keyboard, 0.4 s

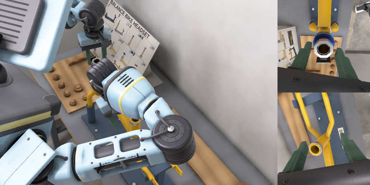R -22 941 764, 32 95 -6, -85 26 -46, 65. L -139 933 1050, 1 100 0, -93 1 -36, 47. Base. Camera 1276, 2 73 69, 100 -2 0

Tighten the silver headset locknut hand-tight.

L> f1 s1 q45
